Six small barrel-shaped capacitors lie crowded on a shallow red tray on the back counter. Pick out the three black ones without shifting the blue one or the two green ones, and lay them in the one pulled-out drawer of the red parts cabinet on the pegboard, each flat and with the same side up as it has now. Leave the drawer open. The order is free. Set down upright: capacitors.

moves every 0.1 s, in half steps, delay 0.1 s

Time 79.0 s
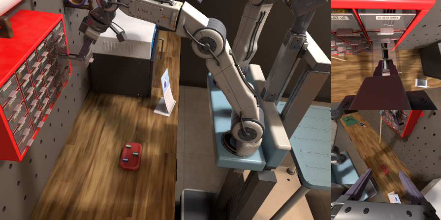C541 R537590524455573448425501566080e598568496 L444622447455588515506487599016e542582422

hold
L500500500500500500500
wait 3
L500500500500500500510
L500500500500500500508
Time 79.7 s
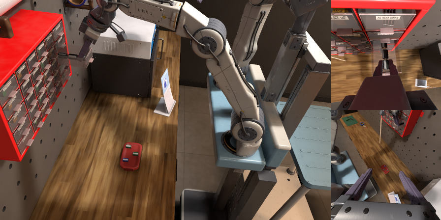C541 R537590524455573448425501566080e598568496 L444622447455588515506487599016e542582422

hold
hold
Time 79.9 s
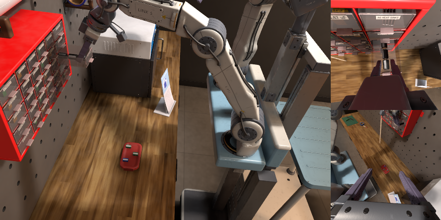C541 R537590524455573448425501566080e598568496 L444623447455588515506487599025e542582422

L500496500
L502488498
